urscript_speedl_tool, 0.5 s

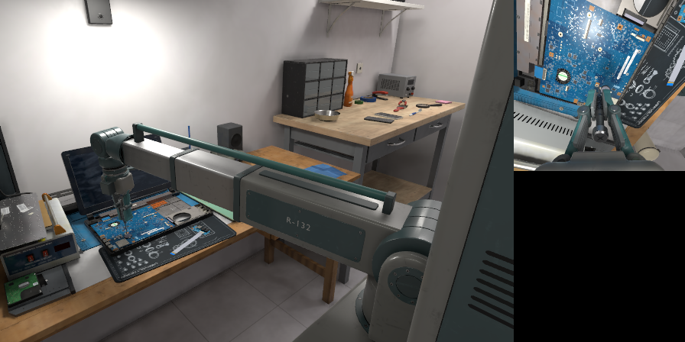R -387 494 849, 3 100 4, 92 -1 -40, 10. Base. Camera 576, 0 38 92, 100 -1 0

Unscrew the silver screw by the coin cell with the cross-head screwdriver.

speedl(in_tool([0.004, -0.005, 0.000, 0.04, 0.02, -0.89]), a=5)
rq_move(254)
set_base([0.000, 0.000, 0.000])
